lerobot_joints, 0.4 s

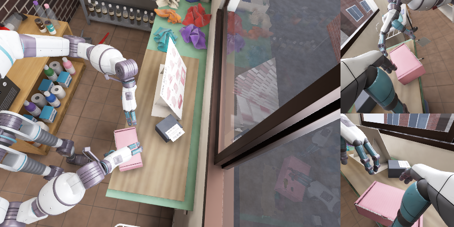R joints 25 17 -25 119 40 -76 19, 553 40 950, -13 43 -90, 89 45 9, 119, tips 22 -25 146, 30 140 147, 6 141 148. L joints 26 47 -14 117 75 -81 -33, 536 248 974, 0 0 -100, -39 92 0, 119, tips 22 14 152, 30 -127 154, 6 -130 155. Torso joints 550. Base. Camera 730 -200 1949, 3 44 -90, 98 16 11
{"right_j1.pos": 24.8, "right_j2.pos": 17.0, "right_j3.pos": -24.6, "right_j4.pos": 118.9, "right_j5.pos": 39.8, "right_j6.pos": -75.9, "right_j7.pos": 18.9, "right_grip.pos": 100, "right_thumb_x.pos": 21.7, "right_thumb_y.pos": -24.8, "right_thumb_z.pos": 145.7, "right_index_x.pos": 30.0, "right_index_y.pos": 140.2, "right_index_z.pos": 147.1, "right_middle_x.pos": 5.7, "right_middle_y.pos": 140.9, "right_middle_z.pos": 148.4, "left_j1.pos": 26.1, "left_j2.pos": 46.9, "left_j3.pos": -14.0, "left_j4.pos": 117.3, "left_j5.pos": 74.6, "left_j6.pos": -81.2, "left_j7.pos": -33.2, "left_grip.pos": 100, "left_thumb_x.pos": 21.6, "left_thumb_y.pos": 13.8, "left_thumb_z.pos": 151.8, "left_index_x.pos": 30.2, "left_index_y.pos": -127.5, "left_index_z.pos": 154.3, "left_middle_x.pos": 5.8, "left_middle_y.pos": -129.8, "left_middle_z.pos": 154.6, "t1.pos": 550.4, "forward.pos": 0.0, "left.pos": 0.0, "turn_left.pos": 0.0}

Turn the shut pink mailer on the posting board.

{"right_j1.pos": 27.1, "right_j2.pos": 16.1, "right_j3.pos": -28.4, "right_j4.pos": 119.4, "right_j5.pos": 32.4, "right_j6.pos": -79.3, "right_j7.pos": 20.9, "right_grip.pos": 100, "right_thumb_x.pos": 21.7, "right_thumb_y.pos": -25.2, "right_thumb_z.pos": 145.5, "right_index_x.pos": 29.9, "right_index_y.pos": 140.4, "right_index_z.pos": 147.0, "right_middle_x.pos": 6.3, "right_middle_y.pos": 140.9, "right_middle_z.pos": 148.3, "left_j1.pos": 26.0, "left_j2.pos": 46.9, "left_j3.pos": -14.0, "left_j4.pos": 117.3, "left_j5.pos": 74.6, "left_j6.pos": -81.2, "left_j7.pos": -33.2, "left_grip.pos": 100, "left_thumb_x.pos": 21.6, "left_thumb_y.pos": 14.0, "left_thumb_z.pos": 152.2, "left_index_x.pos": 30.2, "left_index_y.pos": -130.1, "left_index_z.pos": 153.3, "left_middle_x.pos": 5.9, "left_middle_y.pos": -129.7, "left_middle_z.pos": 154.5, "t1.pos": 550.4, "forward.pos": -0.1, "left.pos": 0.0, "turn_left.pos": 0.0}
